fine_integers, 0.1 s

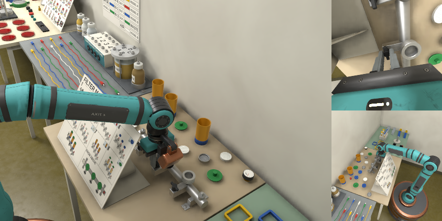R 319 -482 81, 0 0 -100, 71 -71 0, 17. Base. Camera -437 -614 901, 79 12 -61, 19 -98 5
31863,-48208,8113,29015,11993,-53,1650,0,0,0

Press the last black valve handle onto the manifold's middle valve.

31799,-48127,6324,29028,11996,-57,1001,0,-18,1
